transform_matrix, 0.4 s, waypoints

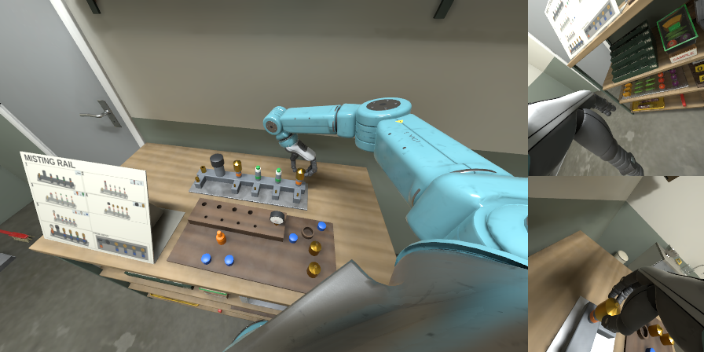R 467 -406 970, 0 0 -100, -77 -64 0, 29, tips 14 24 124, 24 68 126, 6 68 125. L 150 400 754, 0 0 -100, -100 0 0, 96, tips 15 12 123, 21 -106 124, 4 -106 125. Base. Head -30 46. Camera 116 -40 1437, 61 -35 -71, -50 -87 0
right matrix: 0.639 -0.769 0.001 0.467 -0.769 -0.639 0.000 -0.406 0.001 0.000 -1.000 0.970; gripper: 0.029; thumb: 0.014 0.024 0.124; index: 0.024 0.068 0.126; middle: 0.006 0.068 0.125
left matrix: 0.000 -1.000 0.000 0.150 -1.000 0.000 0.000 0.400 0.000 0.000 -1.000 0.754; gripper: 0.096; thumb: 0.015 0.012 0.123; index: 0.021 -0.106 0.124; middle: 0.004 -0.106 0.125
base: 0.000 0.000 0.000
head: -0.520 0.795

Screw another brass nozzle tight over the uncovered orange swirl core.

right matrix: 0.997 -0.075 -0.004 0.467 -0.075 -0.997 0.000 -0.406 -0.004 0.000 -1.000 0.970; gripper: 0.041; thumb: 0.015 0.018 0.124; index: 0.024 0.074 0.125; middle: 0.006 0.075 0.126
